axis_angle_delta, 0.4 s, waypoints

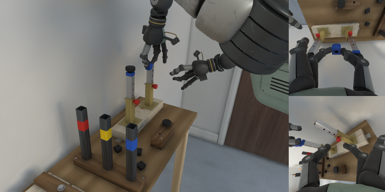R 555 -93 201, 66 65 -38, 25 -66 -71, 33, tips 0 -26 145, 23 101 130, 0 24 146, -23 102 130. L 550 65 294, 16 4 -99, -26 96 0, 18, tips 0 17 144, 23 -78 145, 0 -19 146, -23 -78 145. Base. Camera -89 600 587, 69 -56 -47, -62 -79 3

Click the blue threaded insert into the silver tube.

right position: 0.0 0.0 0.0; gripper: 3.3; thumb: 0.0 0.0 0.0; index: 0.0 0.1 -0.1; middle: 0.0 0.1 0.0; ring: 0.0 0.0 0.0
left position: 6.9 -6.5 1.1; rotation: -0.05 -0.17 -0.98 2.9; gripper: 0.3; thumb: 0.0 -3.4 -2.0; index: 0.0 0.0 0.0; middle: 0.0 5.1 -3.8; ring: 0.0 -0.1 0.0
base: 0.0 0.0 0.0
